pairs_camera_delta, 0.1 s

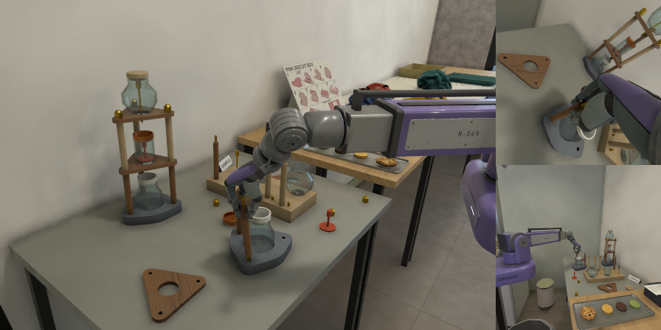R -7 106 845, 9 91 41, -86 -14 50, 9, tips 16 36 121, 23 59 122, 6 60 123, -8 29 64, -17 31 57. Base. Camera 587, 2 -92 -40

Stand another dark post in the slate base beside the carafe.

position x=+9 y=+2 z=-2 rotation rx=+1.3 ry=-1.4 rz=+3.4 grip=-9 thumb thumb_x=+1 thumb_y=+11 thumb_z=-4 index index_x=-1 index_y=-7 index_z=-1 middle middle_x=+0 middle_y=-6 middle_z=-3 ring ring_x=+0 ring_y=+0 ring_z=-1 little little_x=+1 little_y=+0 little_z=+1 | base forward=+0 left=+0 turn_left=+0.0
